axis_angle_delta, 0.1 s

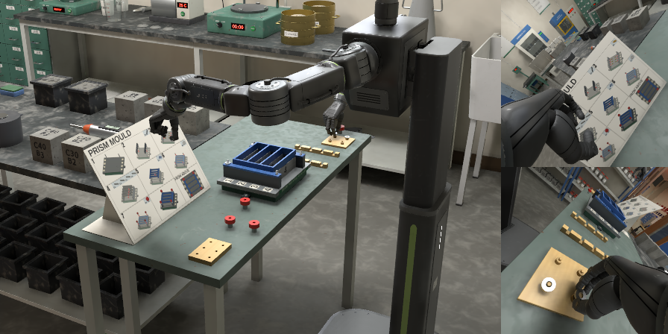R 374 -467 830, 0 -1 -100, 26 97 -1, 13, tips 12 26 104, 20 50 105, 5 52 105, -8 34 53, -17 33 47. L 533 403 1081, 0 -1 -100, -97 26 0, 11, tips 14 -23 91, 14 -56 92, 6 -37 62, -8 -34 56, -18 -33 50. Base. Camera -555 1891 1815, 44 -80 -41, -88 -48 -1

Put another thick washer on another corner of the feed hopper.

right position: -0.2 2.6 2.8; rotation: 0.89 -0.19 0.42 0.1; gripper: 0.0; thumb: 0.1 0.9 -0.2; index: -0.1 -0.6 -0.2; middle: 0.0 -0.4 -0.2; ring: 0.0 0.0 -0.2; little: 0.1 0.0 -0.1
left position: 0.0 0.0 0.0; gripper: 1.1; thumb: 0.0 0.0 0.0; index: 0.0 0.0 0.0; middle: 0.0 0.0 0.0; ring: 0.0 0.0 0.0; little: 0.0 0.0 0.0
base: 0.0 0.0 0.0
